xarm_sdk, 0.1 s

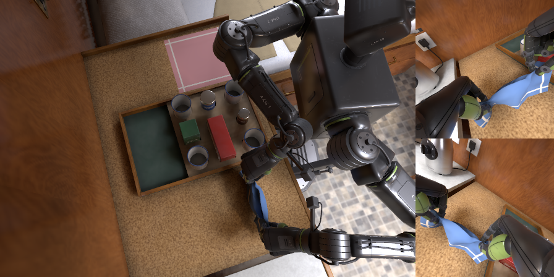R 272 251 111, -5 15 -99, 96 28 -1, 0, tips 15 40 123, 16 55 124, 7 45 63, -10 43 56, -22 42 51. L 247 390 75, 5 -29 -95, -99 -14 -1, 0, tips 16 -38 125, 17 -52 126, 6 -45 63, -10 -43 56, -22 -41 51. Base. Camera 428 395 969, -3 -32 -95, -100 9 0
right.set_servo_cartesian([271.7, 251.3, 111.5, -179.5, -9.1, 106.5])
right.set_gripper_position(0)
right.move_thumb(15.5, 40.5, 123.0)
right.move_index(16.3, 55.2, 124.4)
right.move_middle(6.7, 44.7, 62.8)
right.move_ring(-9.8, 42.7, 56.0)
right.move_little(-22.1, 41.5, 50.9)
left.set_servo_cartesian([246.7, 389.5, 74.8, -179.3, -17.4, -82.0])
left.set_gripper_position(0)
left.move_thumb(15.6, -38.2, 125.3)
left.move_index(17.3, -51.7, 125.7)
left.move_middle(6.0, -44.6, 63.2)
left.move_ring(-10.1, -42.9, 56.0)
left.move_little(-21.7, -41.5, 51.1)
base.move(0.0, 0.0, 0.0)

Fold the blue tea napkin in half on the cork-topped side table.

right.set_servo_cartesian([271.5, 251.2, 111.5, -179.5, -9.1, 106.5])
right.move_thumb(15.4, 44.8, 121.7)
right.move_index(16.5, 50.6, 122.5)
right.move_middle(6.6, 44.8, 63.2)
right.move_ring(-9.9, 42.9, 55.8)
right.move_little(-21.6, 41.6, 51.6)
left.set_servo_cartesian([246.6, 389.4, 74.9, -179.3, -17.4, -82.0])
left.move_thumb(15.9, -50.1, 121.4)
left.move_index(18.7, -40.8, 121.7)
left.move_middle(6.0, -44.7, 63.1)
left.move_ring(-10.2, -43.2, 55.8)
left.move_little(-21.1, -40.6, 51.8)
base.move(0.1, 0.1, 0.0)
